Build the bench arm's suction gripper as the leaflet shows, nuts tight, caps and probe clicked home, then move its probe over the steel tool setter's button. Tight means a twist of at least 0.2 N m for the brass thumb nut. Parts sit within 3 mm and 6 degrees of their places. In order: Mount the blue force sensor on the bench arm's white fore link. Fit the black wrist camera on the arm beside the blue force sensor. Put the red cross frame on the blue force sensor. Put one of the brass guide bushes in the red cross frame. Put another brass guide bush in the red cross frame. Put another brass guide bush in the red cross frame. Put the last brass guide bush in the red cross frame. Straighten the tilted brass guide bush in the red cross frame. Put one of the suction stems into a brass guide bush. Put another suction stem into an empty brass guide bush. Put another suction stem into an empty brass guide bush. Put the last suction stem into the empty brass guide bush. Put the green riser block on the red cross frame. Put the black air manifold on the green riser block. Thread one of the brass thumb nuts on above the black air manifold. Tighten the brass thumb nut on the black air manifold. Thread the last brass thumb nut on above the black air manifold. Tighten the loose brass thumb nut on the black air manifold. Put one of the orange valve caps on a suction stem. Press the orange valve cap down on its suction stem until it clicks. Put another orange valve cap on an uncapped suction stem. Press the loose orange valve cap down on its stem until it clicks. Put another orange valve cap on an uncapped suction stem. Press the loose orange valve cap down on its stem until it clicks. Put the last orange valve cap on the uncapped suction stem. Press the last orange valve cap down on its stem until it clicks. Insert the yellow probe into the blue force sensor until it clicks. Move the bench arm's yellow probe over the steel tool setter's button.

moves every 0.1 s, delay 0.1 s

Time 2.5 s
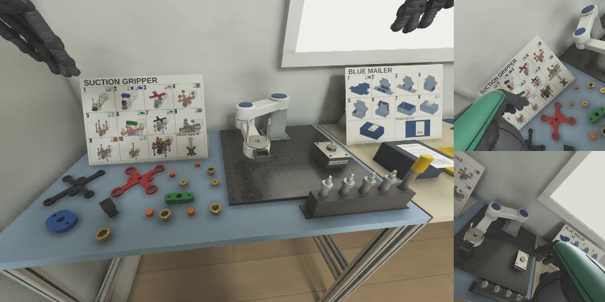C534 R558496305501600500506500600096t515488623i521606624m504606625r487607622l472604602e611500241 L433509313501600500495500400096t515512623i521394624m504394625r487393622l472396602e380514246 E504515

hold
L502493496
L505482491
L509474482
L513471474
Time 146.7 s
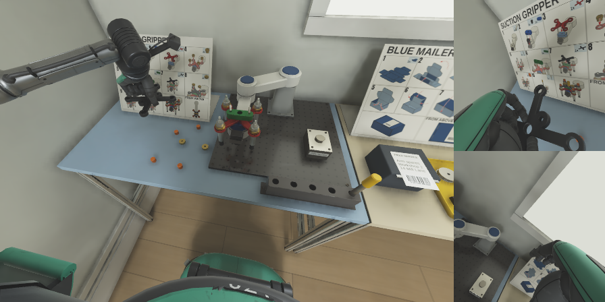C553 R572496321500600500519500598096t515488623i521606624m504606625r487607622l472604602e610510258 L443579360499600501561501421013t517473607i517435608m506455563r490457556l478458551e391537287 E511545

L555488487500521499500e513496514
L555487487500521499500
L554488486500521499500
L554488487500521499500
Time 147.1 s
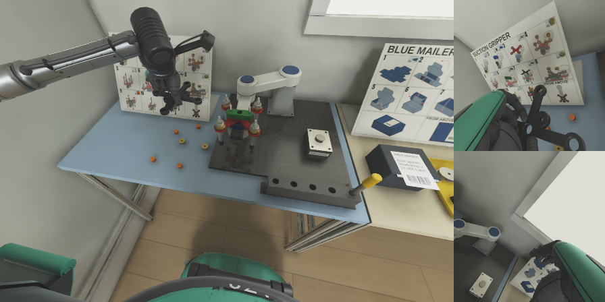C553 R572496321500600500519500598096t515488623i521606624m504606625r487607622l472604602e610510258 L466574355500600501535501406013t517473607i517435608m506455563r490457556l478458551e398535294 E511545

L554488487500521500500
L554488487500520500500e526495518
L553488487500520499500e525494516
L551489488500520499500e526495515
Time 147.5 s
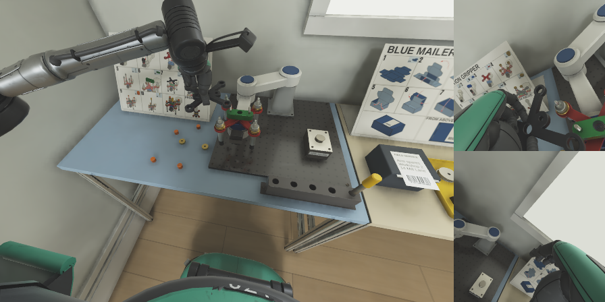C553 R572496321500600500519500598096t515488623i521606624m504606625r487607622l472604602e610510258 L489570350500600501505501400013t517473607i517435608m506455563r490457556l478458551e408534301 E511545

L545493488500518499500e525498513
L538498490500515499500e521500510
L524506494500509499500
L513512497500505500500
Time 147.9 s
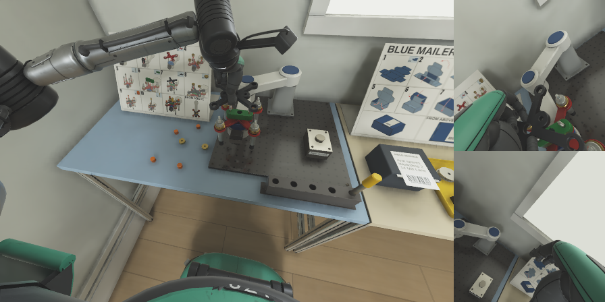C553 R572496321500600500519500598096t515488623i521606624m504606625r487607622l472604602e610510258 L505569346500600500484500401013t517473607i517435608m506455563r490457556l478458551e417534306 E511545

L504509498
L500503499
hold
L500500500
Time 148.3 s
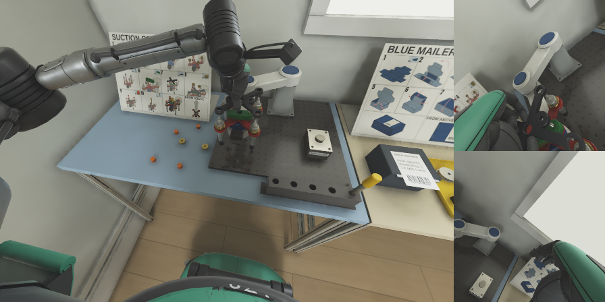C553 R572496321500600500519500598096t515488623i521606624m504606625r487607622l472604602e610510258 L506571345500600501482501402013t517473607i517435608m506455563r490457556l478458551e418535306 E511545

L500500500500500499500
L500503500499502499500
L499506500499504499500
L499508500
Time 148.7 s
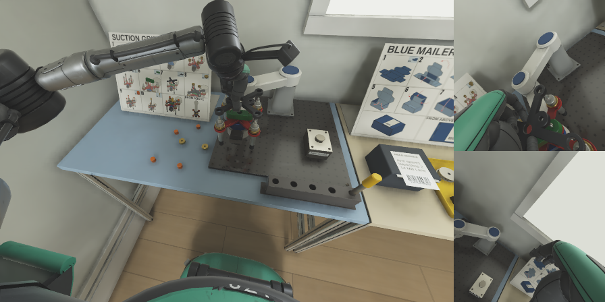C553 R572496321500600500519500598096t515488623i521606624m504606625r487607622l472604602e610510258 L506573345501600500479500402013t517473607i517435608m506455563r490457556l478458551e417536305 E511545

L500507500
L501506500
L501505500
L500505500
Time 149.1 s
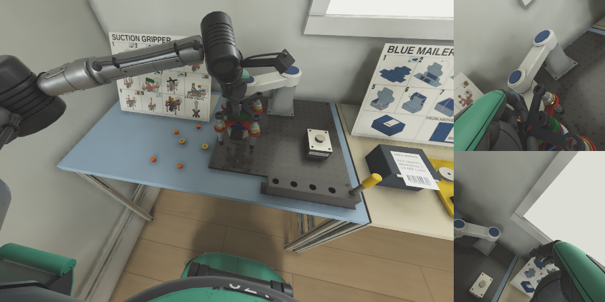C553 R572496321500600500519500598096t515488623i521606624m504606625r487607622l472604602e610510258 L506576346501600500478500402012t517473607i517435608m506455563r490457556l478458551e416537305 E511545

L499505500
L499506500
L500506500
L500506500
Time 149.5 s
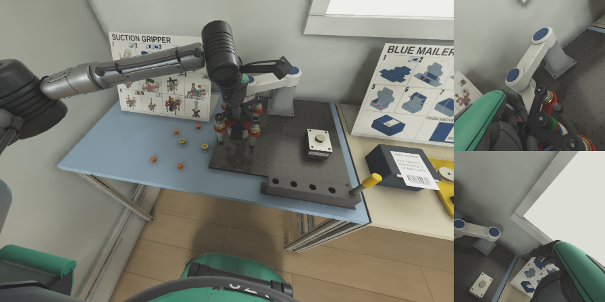C553 R572496321500600500519500598096t515488623i521606624m504606625r487607622l472604602e610510258 L506579346501600500478500402011t518472606i518436608m506455563r490457556l478458551e416539305 E511545

L500505500
hold
hold
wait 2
L499500499
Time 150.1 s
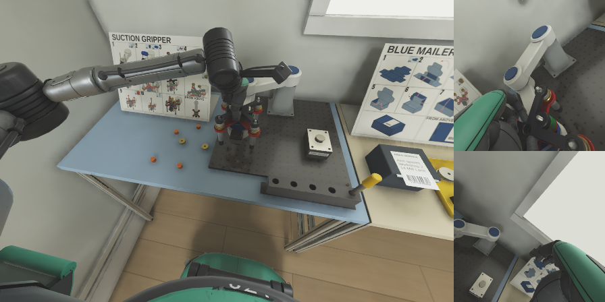C553 R572496321500600500519500598096t515488623i521606624m504606625r487607622l472604602e610510258 L506580346501600500478500402011t518472607i518436607m506455563r490457556l478458551e416539305 E511545

L500501499
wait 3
L500500500t500497499i501504499
Lt500501500i500501500
Li500499500
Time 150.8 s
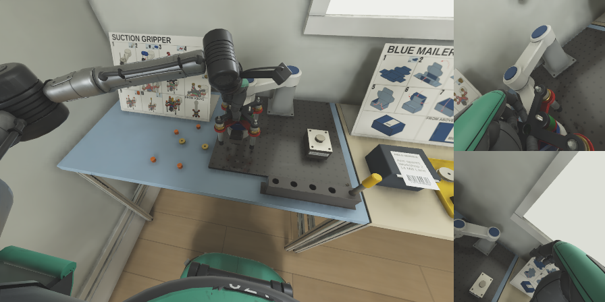C553 R572496321500600500519500598096t515488623i521606624m504606625r487607622l472604602e610510258 L506580346501600500478500402012t518472607i518436607m506455563r490457556l478458551e416539305 E511545

L499498500t500502500i500498500
L500492500t500502500i500497500
L500484500t499503500i499497500
L500477500t499508501i499492500m500501504r500502504l500501503e500488501
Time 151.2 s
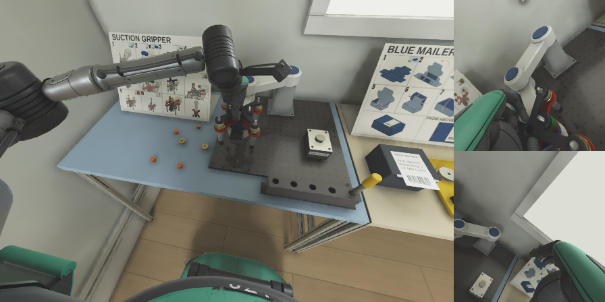C553 R572496321500600500519500598096t515488623i521606624m504606625r487607622l472604602e610510258 L506577346501600500478500402016t517475607i517432608m506455563r490457556l478458551e416538305 E511545

L500472499t499507500m500502507r500501503
L500472499t499504499m500501509r500502507l501502506
L500477500r500500504l500501504
L500487500m500499504r500500504l500500503
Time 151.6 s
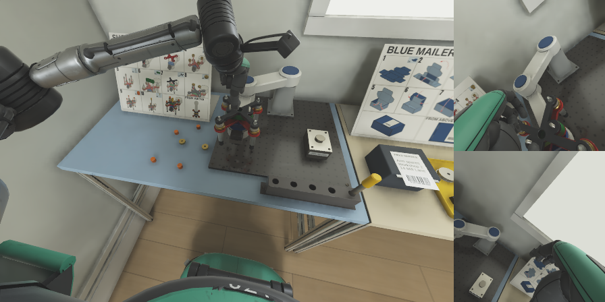C553 R572496321500600500519500598096t515488623i521606624m504606625r487607622l472604602e610510258 L506568345501600500478500402025t516481607i517426608m506457571r490459561l478460555e417534305 E511545

L500495500r500500502l500500502
Lm500500502r500500502
hold
Lr500500501l501500501
Lt501502504i500496506m500500504
Lt502509513i501487515m499495523
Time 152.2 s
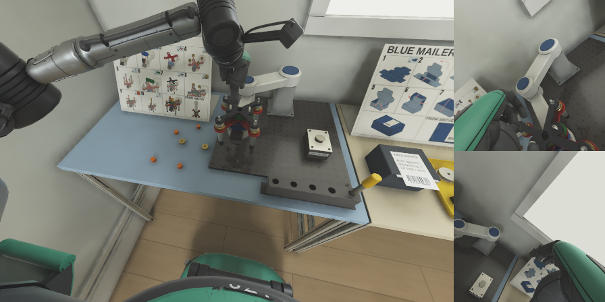C553 R572496321500600500519500598096t515488623i521606624m504606625r487607622l472604602e610510258 L506566346501600500478500402025t516481606i517426608m506457574r490459565l478460558e417533306 E511545

Lt502520517i502476516m499471544r500501501l500501501
Lt498527512i504475509m500446544
Lt498521504i506486502m501448526
Lt498510500i505493500m501463507
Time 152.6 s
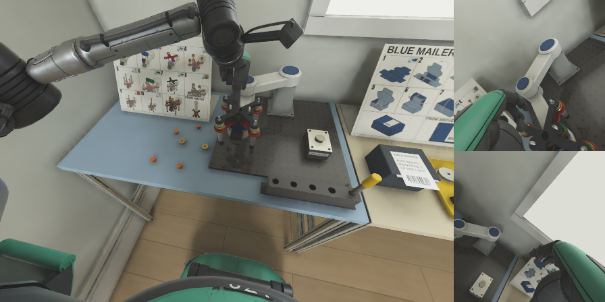C553 R572496321500600500519500598096t515488623i521606624m504606625r487607622l472604602e610510258 L506566346501600500478500402069t517500624i518401625m505431618r490460566l479461559e417533306 E511545

Lt499504499m501484500
hold
L498499500t500497501i501506501m500504500
L488495502500495500500t500491501i500510501m500511500
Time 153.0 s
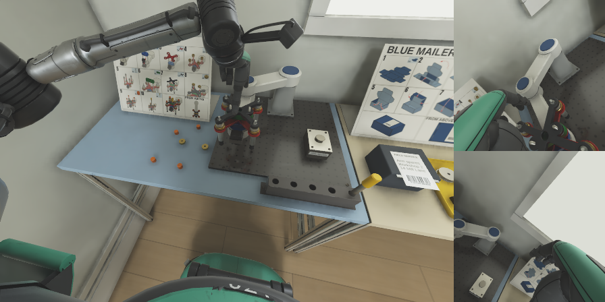C553 R572496321500600500519500598096t515488623i521606624m504606625r487607622l472604602e610510258 L506566346501600500478500402096t515512623i523395624m506395625r490460566l478461560e417533306 E511545

L476493504500489500500t500489501i500511500m500512500
L463497506500482500500t500488500i500507499m500512500
L453504508500477500500t500490500i500508499m500512500e477498488
L448509509500474501500t500489500i500511500m500512500
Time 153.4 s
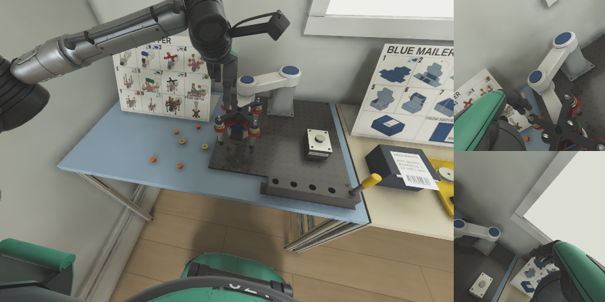C553 R572496321500600500519500598096t515488623i521606624m504606625r487607622l472604602e610510258 L494564348502600500497500400075t515498624i523408625m506409625r490460566l478461560e409533302 E511545

L448511509500474501500t500487500i500512500m500511500
L449516509500474501500i500506500m500505500
L452521508500476501500t500497500i500505500m500504500
L457530507500479501500t500498500
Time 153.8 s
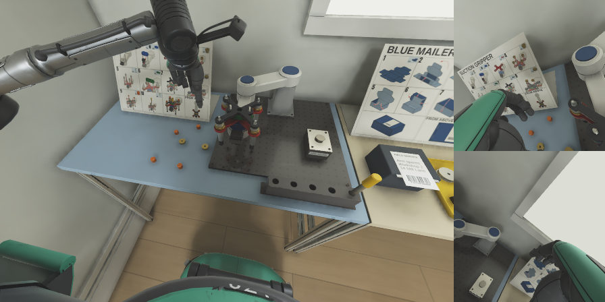C553 R572496321500600500519500598096t515488623i521606624m504606625r487607622l472604602e610510258 L472570351501600501535500406050t515485625i523420625m506421625r490460566l478461560e401535296 E511545

L463537506500481501500t500498500m500503500e487509489
L470544505500485501500t500499500m500501500e491510491
L477548504500489501500t500498500i500502500m500502500e494513493
L485550503500492500500t500499500i500501500m500499500e498515496
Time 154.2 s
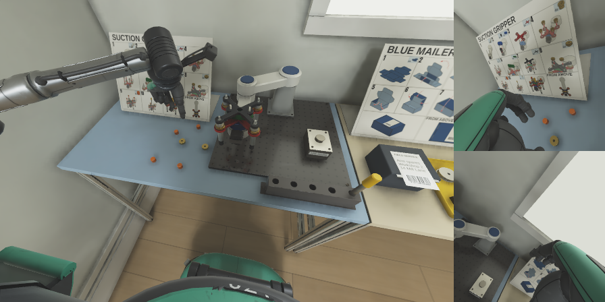C553 R572496321500600500519500598096t515488623i521606624m504606625r487607622l472604602e610510258 L458587354500600500557500418046t515484625i523422625m506423625r490460566l478461560e396540292 E511545

L490549501500495500500e501515498
L494544500500497500500m500499500e502514499
L497537500e503512500
L499529500501499500500
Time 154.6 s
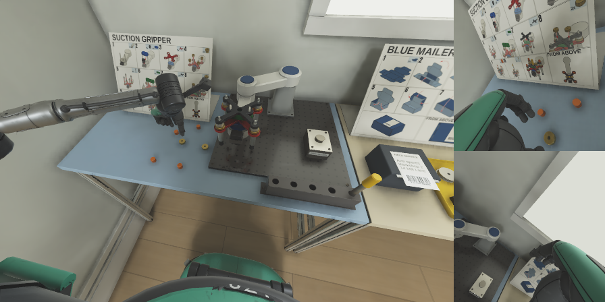C553 R572496321500600500519500598096t515488623i521606624m504606625r487607622l472604602e610510258 L454606354500600500562500422045t515483625i523423625m506423625r490460566l478461560e397546291 E511545

L500522500
L500513499500500500500
hold
hold
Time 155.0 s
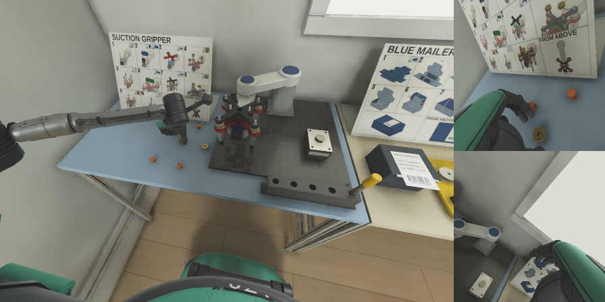C553 R572496321500600500519500598096t515488623i521606624m504606625r487607622l472604602e610510258 L454614354500600500563500422045t515483625i523423625m506423625r490460566l478461560e398548291 E511545

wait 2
L500504500t500497500i500503500m500503500
L500508499t500495500i500505500m500505500
L500511499t500495500i500505500m500505500
L500510500t500495500i500505500m500505500
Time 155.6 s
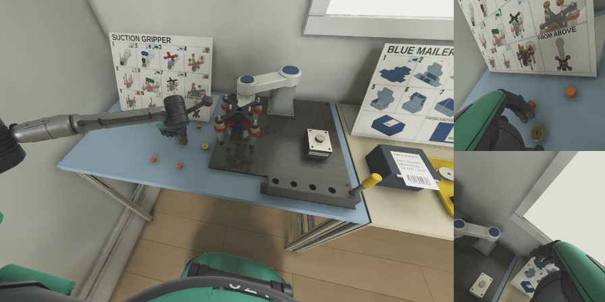C553 R572496321500600500519500598096t515488623i521606624m504606625r487607622l472604602e610510258 L454617354500600500563500422038t515480625i523427626m506426625r490460566l478461560e398549291 E511545

L500507500t500496500i500505500m500505500
L500505500t500496500i500505500m500505500
Lt500495500i500505500m500505500
Lt500495500i500505500m500505500
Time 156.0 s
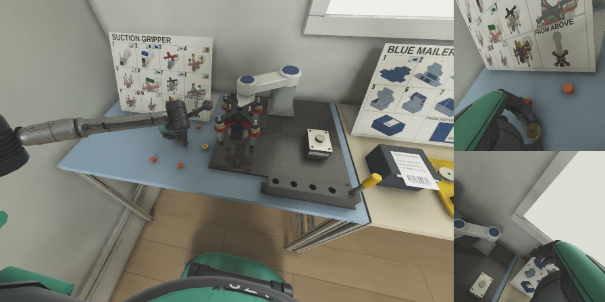C553 R572496321500600500519500598096t515488623i521606624m504606625r487607622l472604602e610510258 L453620354500600500563500422028t515475625i523433626m506432625r490460566l478461560e398550291 E511545

Lt500495500i500505500m500505500
Lt500495500i500506500m500505500
Lt500499500i500501500m500505500
Lt500495498i500502499m500502499
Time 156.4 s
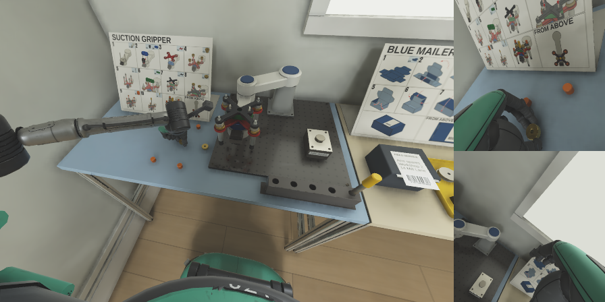C553 R572496321500600500519500598096t515488623i521606624m504606625r487607622l472604602e610510258 L453620355500600501563500422020t515472625i524437626m506437626r490460566l478461560e398550291 E511545

L500500499t500489497i499504498m500503498r500500498l501499498
Lt501484495i499507498m500505497r500500497
Lm500506497l501500497
Li499508498m500507497r500500497l501500497
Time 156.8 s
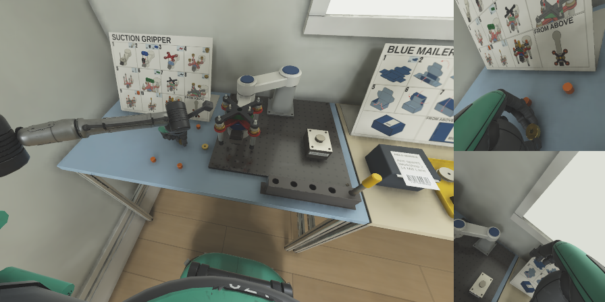C553 R572496321500600500519500598096t515488623i521606624m504606625r487607622l472604602e610510258 L453620354500600500563500422018t515470624i524437626m506437625r490460564l479460558e398550291 E511545

L500498500r500500497
L500490500r500500497l500500498
L500479500r500500497l500500498
L502467500500499501500
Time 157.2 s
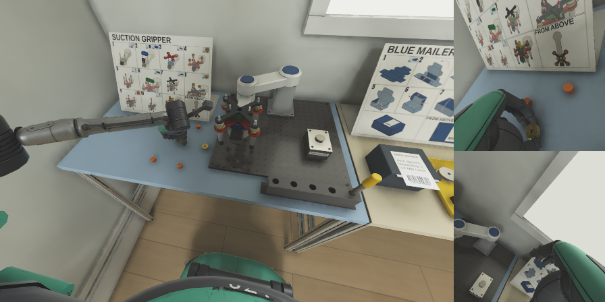C553 R572496321500600500519500598096t515488623i521606624m504606625r487607622l472604602e610510258 L453617354500600500563500422018t515470624i524438626m506437625r490460560l479461555e398549291 E511545

L503458500500498501500r500499497l500499498e499485503
L507452499500496500500e502483506
L510449498500494500500e506484509
L516450497500492500500t502486496r499499499l500499499
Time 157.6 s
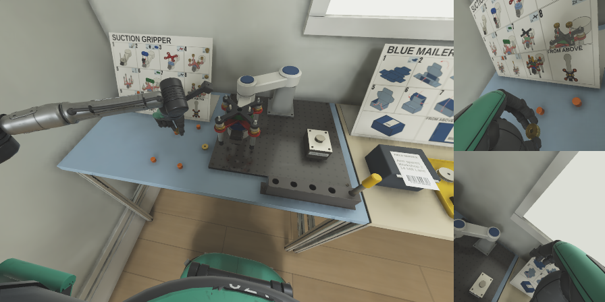C553 R572496321500600500519500598096t515488623i521606624m504606625r487607622l472604602e610510258 L456599354500600501566501425018t515470624i524438626m506437625r490459558l479460553e398542293 E511545

L521451497500490500500
L527454496499487500500e529483522
L532458495499484500500r500499499l500499499e535469524
L538463494500482500500e543451523
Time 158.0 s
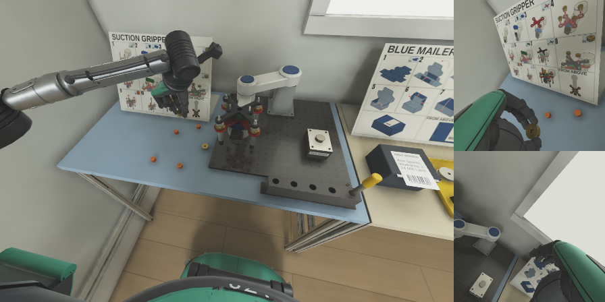C553 R572496321500600500519500598096t515488623i521606624m504606625r487607622l472604602e610510258 L463581352500600501576500434018t516470624i524438626m506437625r490458557l478459552e406538299 E511545

L542468493500479501500e549442518
L545472492500477501500e556445512
Re500500500 L547477492500476500500e562454506
L548479492500476500500e564463500
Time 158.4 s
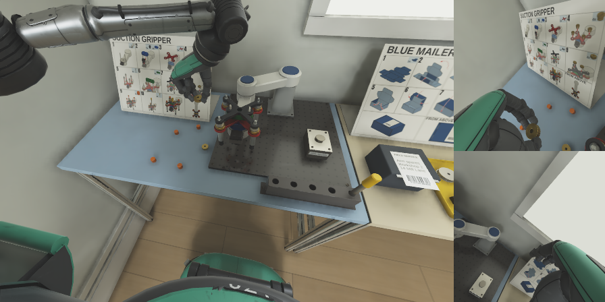C553 R572496321500600500520500598096t515488623i521606624m504606625r487607622l472604602e610510258 L483567349500600501593501463018t516470624i524438626m506437625r490458556l478458551e433512307 E511545

L549482491499475499500e565470494
L548485491499476499500e567476489
L546489492500477499500e564484485
L538501493500481499500e550499488
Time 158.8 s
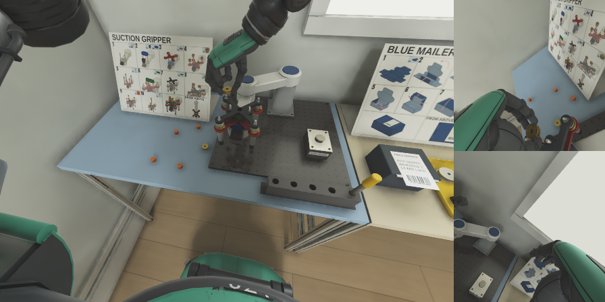C553 R572496321500600500519500598096t515488623i521606624m504606625r487607622l472604602e610510258 L503560346500600500600500499018t516470624i524438626m506437625r490458556l478458551e460502303 E511545

L527514495500487499500e535510494
L514521498500493500500e516516500
L505518500e503515504
L500512500
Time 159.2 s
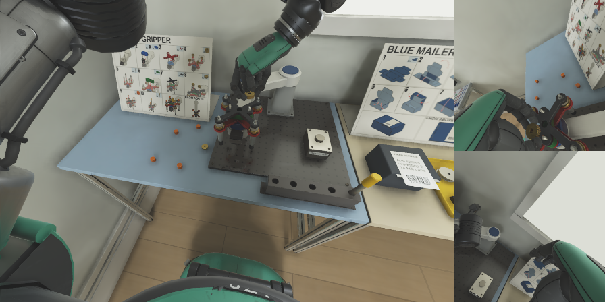C553 R572496321500600500519500598096t515488623i521606624m504606625r487607622l472604602e610510258 L514565344500600500599500516018t516470624i524438626m506437625r490458556l478458551e470507302 E511545

hold
hold
L500499499
hold
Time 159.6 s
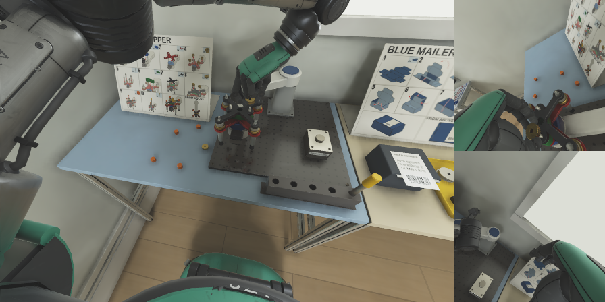C553 R572496321500600500519500598096t515488623i521606624m504606625r487607622l472604602e610510258 L514567344500600500599500516018t516470624i524438626m506437625r490458556l478458551e470508303 E511545

L500502499
L500504498499500499500
L500505498
L500504499500500500500e498506503
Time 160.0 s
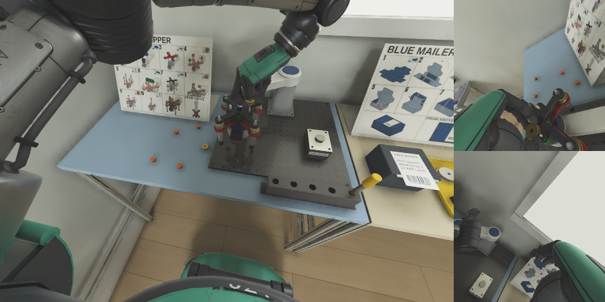C553 R572496321500600500519500598096t515488623i521606624m504606625r487607622l472604602e610510258 L514568343501600500599499516018t516470624i524438626m506437625r490458556l478458551e469509303 E511545

L500504500
L500504500
L500504500
L500504500
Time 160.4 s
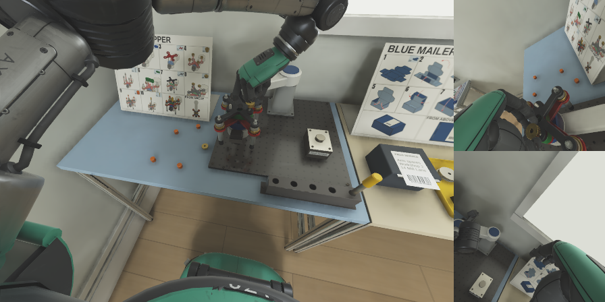C553 R572495321500600500519500598096t515488623i521606624m504606625r487607622l472604602e610510258 L514570343500600500599500516018t516470624i524438626m506437625r490458556l478458551e469510304 E511545

L500504500
L500503500
hold
hold
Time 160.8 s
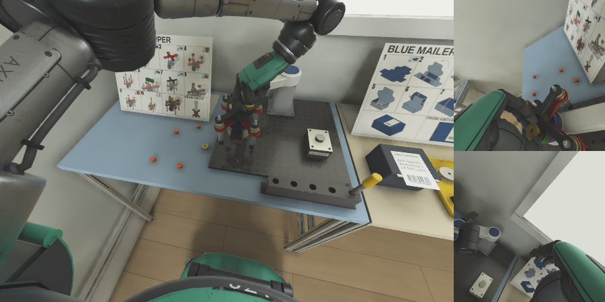C553 R572495321500600500519500598096t515488623i521606624m504606625r487607622l472604602e610510258 L514572343500600500599500516018t516470624i524438626m506437625r490458556l478458551e469511304 E511545

hold
hold
L500500500500508500500t502484496i498510497m499508497r500499500e494502502
L500500500500518500500t502483495i498511496m499509496
L500500500500529500500e486487500
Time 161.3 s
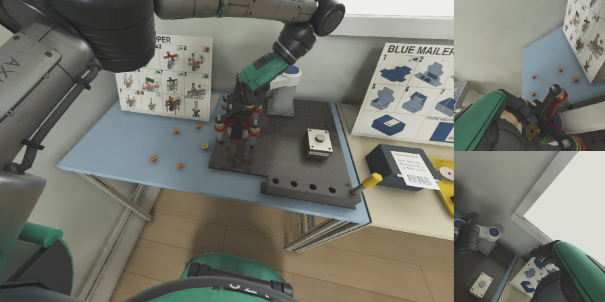C553 R572495321500600500519500598096t515488623i521606624m504606625r487607622l472604602e610510258 L514572343500600500600500508017t516470624i524438626m506438625r490457556l478458551e467511305 E511545

L500500500500538500500t502482494
L500500500500548500500e472479499
L499501499500555500500
L499500500500559500500e455482498
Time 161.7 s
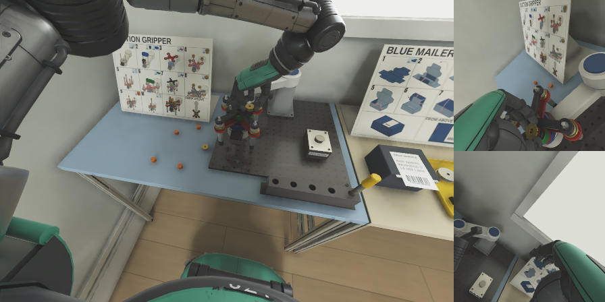C553 R572496321500600500519500598096t515488623i521606624m504606625r487607622l472604602e610510259 L514572344500600500586500450017t517470624i524438625m505438625r490457556l478458551e455503305 E511545

L499500500500559500500
L498501500500559500500e447494496
L498501500499560500500t500482495m500507498
L499501499499560500500e444508493
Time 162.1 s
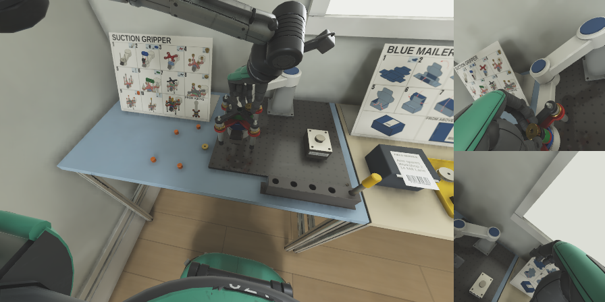C553 R572496321500600500519500598096t515488623i521606624m504606625r487607622l472604602e610510259 L514572344500600501528501404017t517470624i524438625m505439624r490457556l478458551e440500304 E511545

L499501499500559499500
L498501500500553499500e460516493
L498501500500546499500
L499501500499543500500
